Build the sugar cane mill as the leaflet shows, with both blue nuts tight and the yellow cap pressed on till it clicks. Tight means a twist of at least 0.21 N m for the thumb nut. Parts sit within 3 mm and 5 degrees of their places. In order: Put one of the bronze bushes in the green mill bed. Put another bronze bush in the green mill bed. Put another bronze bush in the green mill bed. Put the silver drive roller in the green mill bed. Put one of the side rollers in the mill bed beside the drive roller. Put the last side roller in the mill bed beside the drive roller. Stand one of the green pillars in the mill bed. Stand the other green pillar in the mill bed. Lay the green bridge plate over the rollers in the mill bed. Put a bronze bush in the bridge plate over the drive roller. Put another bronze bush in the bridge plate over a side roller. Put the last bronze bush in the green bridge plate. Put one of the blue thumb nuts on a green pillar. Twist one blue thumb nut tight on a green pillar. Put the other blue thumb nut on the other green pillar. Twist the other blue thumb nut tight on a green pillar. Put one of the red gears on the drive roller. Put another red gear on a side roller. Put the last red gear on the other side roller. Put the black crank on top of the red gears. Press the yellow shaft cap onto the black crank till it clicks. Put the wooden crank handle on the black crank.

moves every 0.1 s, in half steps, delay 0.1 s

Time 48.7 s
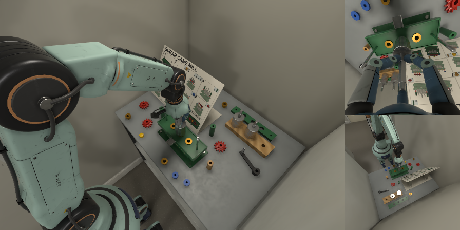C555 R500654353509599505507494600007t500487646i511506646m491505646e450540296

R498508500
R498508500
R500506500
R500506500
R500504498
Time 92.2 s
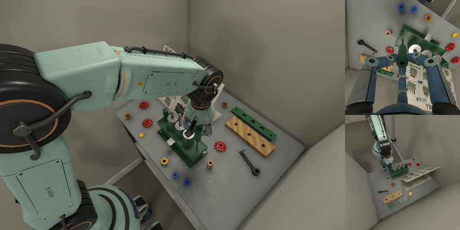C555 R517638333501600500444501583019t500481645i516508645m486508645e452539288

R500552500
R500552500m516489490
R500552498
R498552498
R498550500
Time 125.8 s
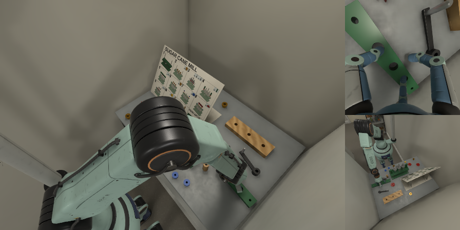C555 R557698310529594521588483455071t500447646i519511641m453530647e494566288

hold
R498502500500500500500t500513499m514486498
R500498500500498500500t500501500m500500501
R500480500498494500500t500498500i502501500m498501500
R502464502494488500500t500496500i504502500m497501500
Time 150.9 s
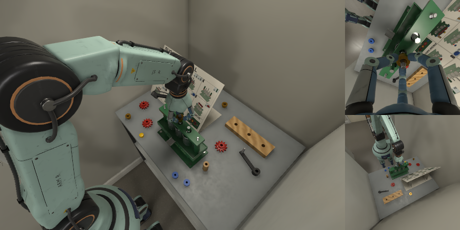C555 R500647353499600502572500570025t500481646i519511646m482511646e452541296

R500510500
R500510500
R500510500
R500510500
R500510500
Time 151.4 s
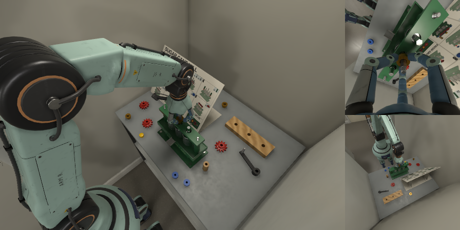C555 R500650353499600501572500570025t500481646i519511646m482511646e452541297

R500510500
R500512500
R500512500
R500510500
R500510500
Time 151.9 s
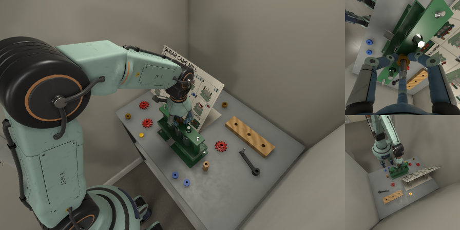C555 R500653353499600501572500570025t500481646i519511646m482511646e454542298

R500510500
hold
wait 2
R500500500t500508497i488493495m511493495
Rt500499500i499500500m501500500
Rt500498500i502501500m498501500
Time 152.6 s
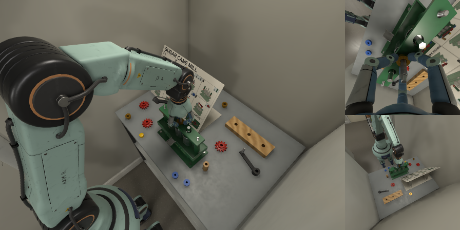C555 R500655353499600502572500570025t500481646i519511646m482511646e454542299

Rt500497500i503502500m497502500
Rt500493500i505503500m494504500
Rt500493500i505503500m494504500
Ri503501500m497502500
hold
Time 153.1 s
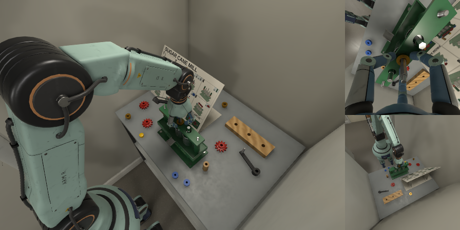C555 R500655353499600502572500570039t500473646i524514647m476514646e454542299

R500488500
R500466500
R500450500
R498444500
R496436502t500498500i501501500m499501500
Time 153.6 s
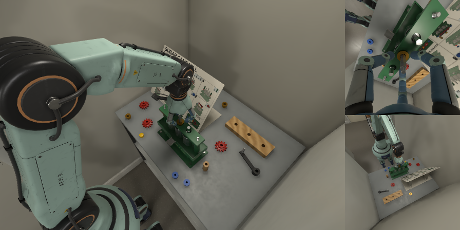C555 R500649353499600502572500570042t500471646i525514647m475515646e452541296

R490430506
R476440514
R456468522
R440502533
R428530541
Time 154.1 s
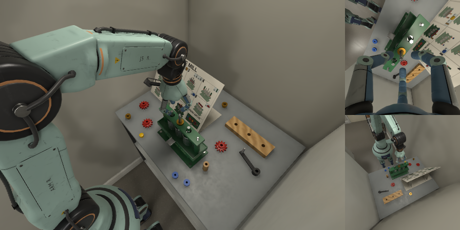C555 R496634355499600502572499570044t500470646i526515647m474515646e446538292

R420546545500498500500
R418550545
R418550545
R418552545500500500500
R418554543
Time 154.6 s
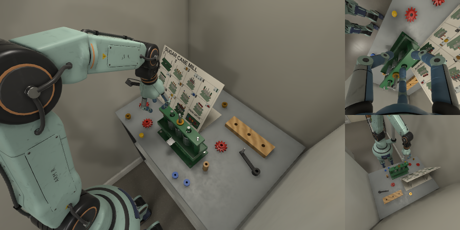C555 R474645367500600501571500570045t500470646i526515647m474516646e443539298

R420554543
R420556545
R424556543
R424558543500498502500
R424560543
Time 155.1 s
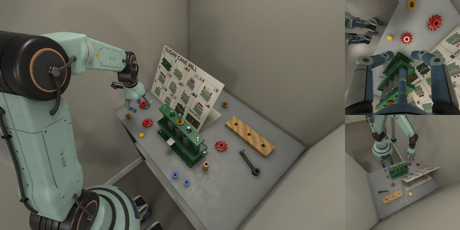C555 R452660379500600500571500570045t500470646i526515647m474516646e439544312

R424562541
R426564539
R428566539
R432566537
R448560529
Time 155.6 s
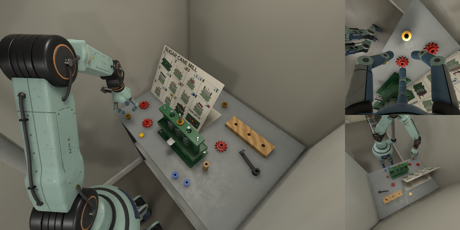C555 R432677391500600499571500571045t500470646i526515647m474516646e432555328

R470552516
R488536508
hold
hold
hold
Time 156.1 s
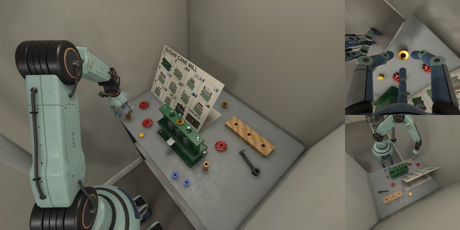C555 R424688395500600500571500571045t500470646i526515647m474516646e429562336

hold
R510520500500498498500
R516542500
R512548500
R504542500
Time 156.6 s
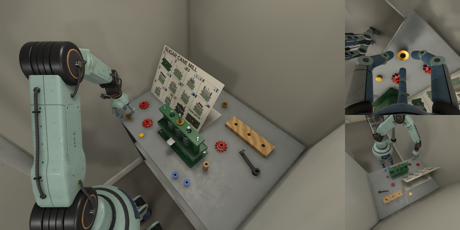C555 R426693395501600500570500571045t500470646i526515647m474516646e429565339

R500526500
R500508500
hold
Rt500505500i495497500m504497500
Rt500511500i490494500m509494500
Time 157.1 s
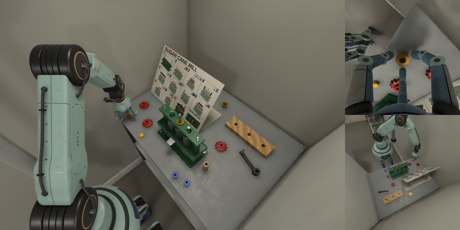C555 R426698395501600500570499571044t500470646i526515647m474515646e430568341

Rt500511500i490494500m509494500
Rt500501500i497499499m502499500
Rt500505497i492495495m506496496
Rt500510495i486491492m513493493
Rt500512494i485491492m514492492
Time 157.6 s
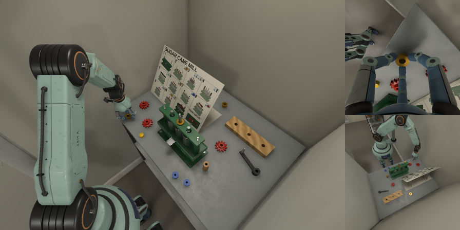C555 R426698395501600500570499571027t500478646i518511646m481510645e430568341

hold
Rt500511495i486492493m513493494
Rt500510496i487492493
hold
R500494500
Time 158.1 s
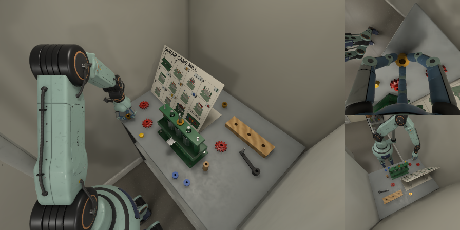C555 R426698395501600500570499571026t500479645i518510645m482510645e430568341

R500472500
R504444498
R518420492
R534408486498502500500t500512495i485490492m515492493
R552412477t500514493i483489490m517491491
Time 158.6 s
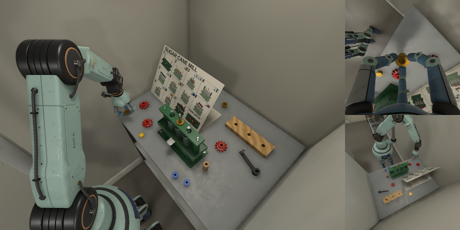C555 R429685394501600500570499571026t500479645i518510645m482510645e431561335

R568424471t500516493i481488489m519489490
R578432467498500502500m518489490
R582434465
R582438463
R582438461
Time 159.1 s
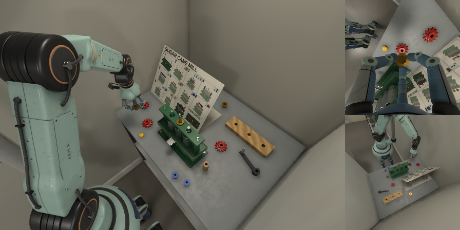C555 R448665385499600500570501571025t500479645i518510645m482510645e438549320

R582438461
R582440461498502500500
R582442461
R584442461
R584444459
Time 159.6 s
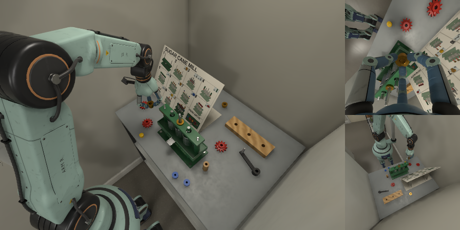C555 R468650375499600500571501570025t500479646i518510645m482510645e444543306

R586448457
R578462461
R566478467498502500500
R542502480
R518522492
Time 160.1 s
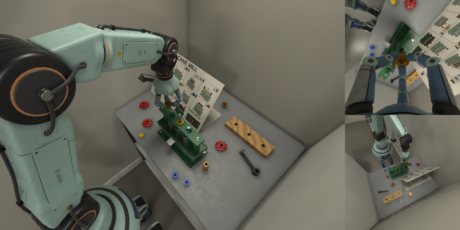C555 R490638364498600499572502570025t500479646i518510645m482510645e448540299

R504520498
hold
hold
hold
hold
R502504502
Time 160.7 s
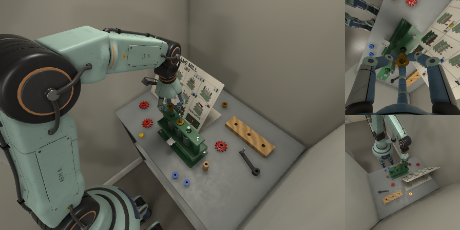C555 R491641363498600499572502570025t500479646i518510645m482510645e449541299

R502508502
R502512500
R502512500
R502510500
R500510500
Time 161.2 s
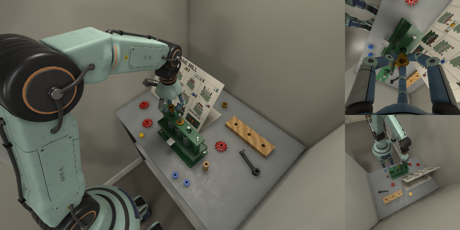C555 R492644364498600499572502570025t500479646i518510645m482510645e450542300

R500510500
R500510500
R500510500
R500512500
R500512500
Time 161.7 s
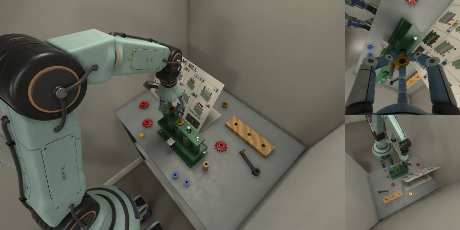C555 R492647364498600499572502570025t500479646i518510645m482510645e451542301

R500510500t500516492m517488490
R500510502
R500510502
R498510500
R498512500
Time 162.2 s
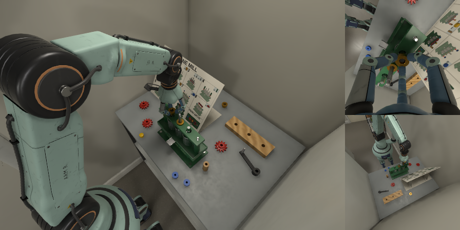C555 R492650364498600499572502570025t500479645i518510645m482509645e452543303

R500512500
R500510500
R500510500
R500510500
R500510500
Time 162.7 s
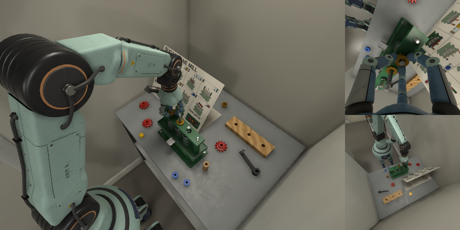C555 R492653364498600499572502570025t500479645i518510645m482509645e452544304

R500510500
hold
R500502500
hold
hold
Rt500508497i491494496m509495496
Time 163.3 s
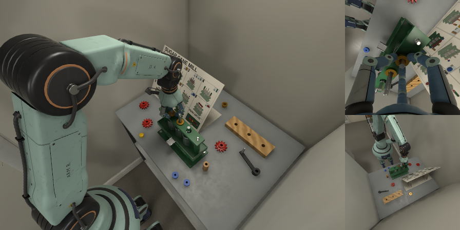C555 R492655364498600499572502570025t500479646i518510645m482510645e453544305

Rt500499500i499500500m501500500
Rt500498500i502501500m498501500
Rt500496500i503502500m497502500
Ri503502500m497502500
Rt500497500i503502500
Rt500498500i503502500m497502500
Rt500498501i503502501m497502501
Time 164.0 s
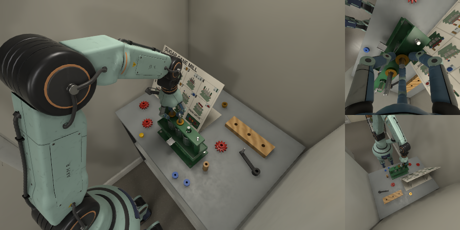C555 R492655364498600499572502570035t500474646i522512646m478512646e453544305

R500488500
R500464500
R508442506504508502500t500488500i511506500m490506500
R524428514514520502500t500476500i521512500m479512500
R544428526520528504500t500473500i524514500m476514500
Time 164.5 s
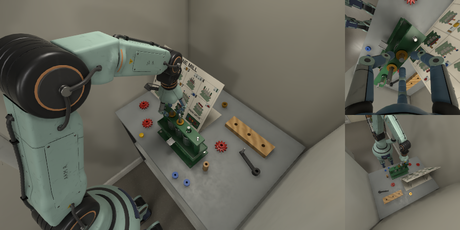C555 R492648364498600500573501568046t500469647i527515647m473515647e451543302

R564436537522532506500m483510500
R578452547522534508500i508505499
R587464551522534510500
R589472551522532510500
R589476551522532510500
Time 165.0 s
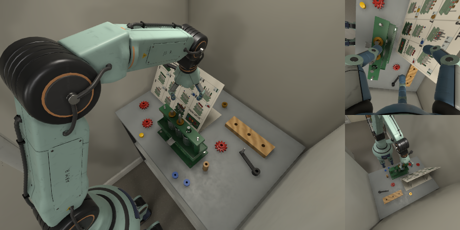C555 R510632375495598521590496543099t500442647i550529647m450528647e457545302

R591480551522532512500
R593482551522532514500
R593486551524532516500
R591488553524532516500
R589492557522530518500
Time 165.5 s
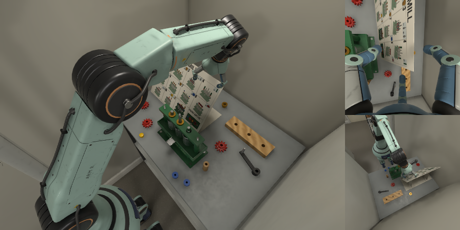C555 R534626390492591541599503514100t500442647i550529646m450529647e474557309

R587498563522530520500
R575512565522528520500
R555528565522526518500
R535552558520524518500
R518578544520524522500
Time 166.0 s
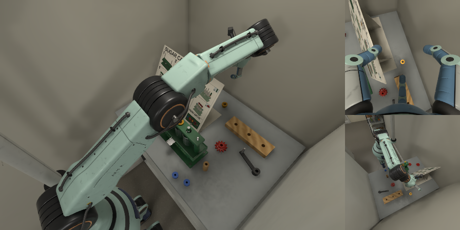C555 R555627407490580560597520489100t500442647i550529646m450529647e492583318

R508598530520524524500
R504606518520524526500
R502612510520524528500
R500614504520524528500
R500612502518520524500
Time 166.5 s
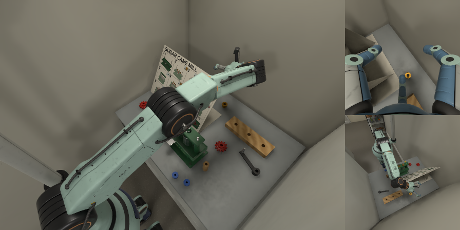C555 R558651415488564575585546475100t500442647i550529646m450529647e496593319

R500610502512514518500
R500604500508508510500
R498588500504502504500
R498560498
R500528500
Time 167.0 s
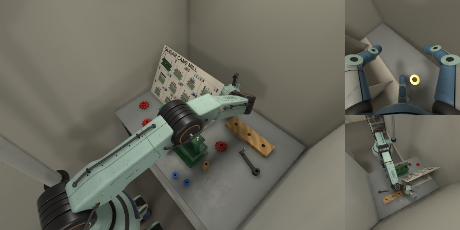C555 R558679416488554583575560472100t500442647i550529646m450529647e501607320

hold
hold
hold
R504512500500502500500
R510522500
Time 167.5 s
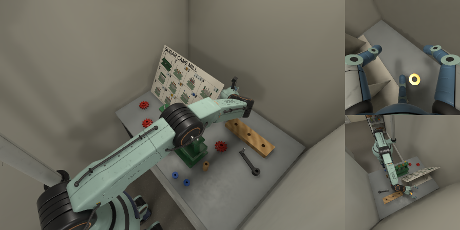C555 R558683416488554583575560472100t500442647i550529646m450529647e501610320

R514520500
R516508498
R518504496
R518500496
R518500496
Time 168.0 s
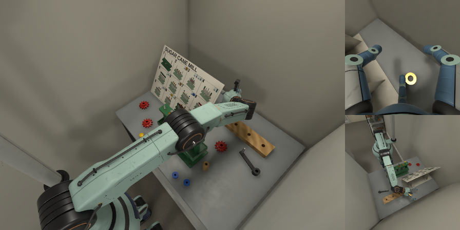C555 R562686415488554583575560471100t500442647i550529646m450528647e503617320

R518500496
R520502496
R520500496
R520500496
R518498496
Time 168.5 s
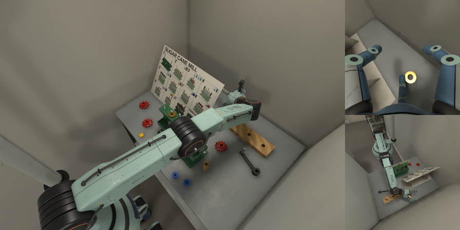C555 R567686414488554583575560471100t500442647i550529646m450528647e504625318

R510500496
hold
hold
R494478504498504504500t500501500m501500500
R490452504492512510500t500507500i495497500m505498500
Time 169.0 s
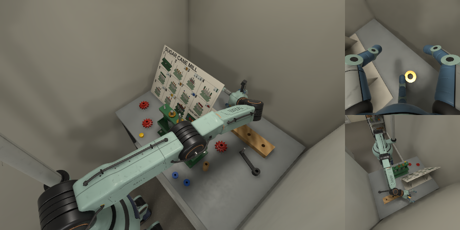C555 R569686413488554583574560471100t500442647i550529646m450529647e505630317

R490430502484526522500t500513500i489494500m510495500
R496428496476538534500t500510500i489494500m510494500
R512444488476540534500t500506500i490494500m510494500
R526470480478538530500t500511500i490494500m510494500
R530506474480540528500t500503500i497498500m503498500
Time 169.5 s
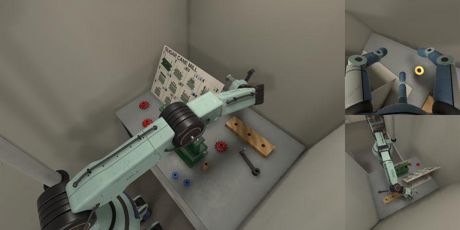C555 R569670412497566575545568443072t500455647i537522647m462522647e502607319

R524532472480544528500t500510498i489494498m511494498
R502554474480550528500t500503499i497498499m503498499
R484566480480554528500t500510498i489494497m511494497
R482558492484542522500t500499501i501500501m500500501
R490546500490526512500t500505499i494496499m506496499
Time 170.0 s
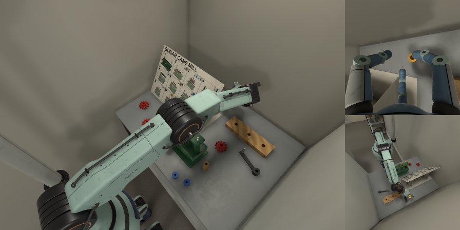C555 R571682405507579561496562421048t500467645i527516645m473516645e500604320

R498526502496514506500t500497501i504502502m496502502
Ri504502501
Rt500497501m496503501
hold
R500504502
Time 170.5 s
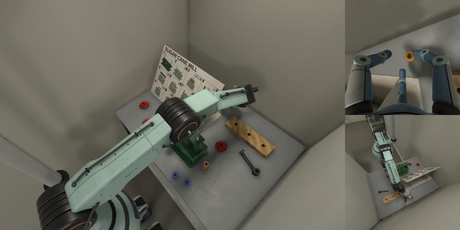C555 R571687405509581559487559421054t500464647i530517646m470517647e499605321

R502518512
R504534520498498500500
R504542520
R502538516
R502524508
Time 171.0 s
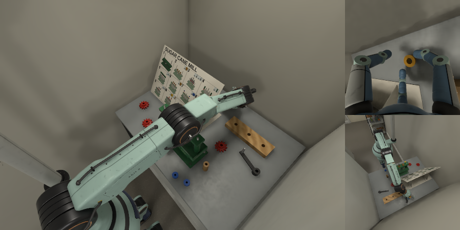C555 R572694409509581558487558420055t500464647i531518646m469518647e500615323

hold
hold
hold
Rt500501500m500499500
R500500498502502498500t500504499i496498499m505497499
Rt500505500i496498500m504497500
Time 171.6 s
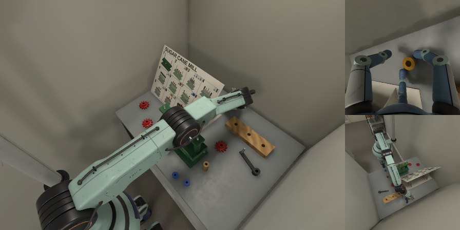C555 R572696409509581558487559420054t500465647i531517646m469517647e500619324

R500502496500500500500t500505500m504498500
Rt500504500i497498500m504498500
R500502498t500501500i499500500m501500500
Rt500503499i496498499m505497499
Rt500504500i497498500m504498500
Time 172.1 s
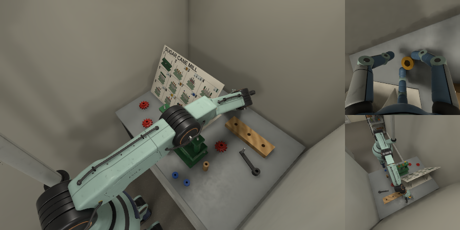C555 R572697409510581558487559420043t500471646i526515646m475514646e500617324

Ri492495500
Rt500503501i497498501m503498501
Rt500504500i502501500m499500500
Rt500505500
Rt500502499i493497498m506497498
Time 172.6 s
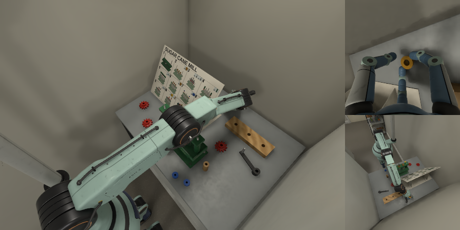C555 R572697409510581558487559420035t500477646i524513647m477512647e500617324

Rt500505497i487493496m512494496
Rt500508496i483491494m516492494
Rm515493494
hold
hold
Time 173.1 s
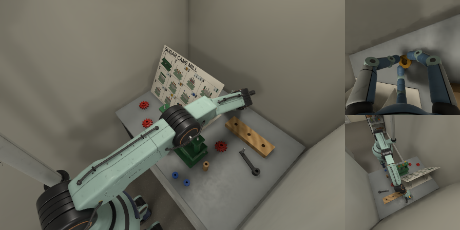C555 R572697409510581558487559420023t500486643i521507646m479507646e500617324

hold
hold
hold
hold
Rt500499500
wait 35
R498468490
R496432478
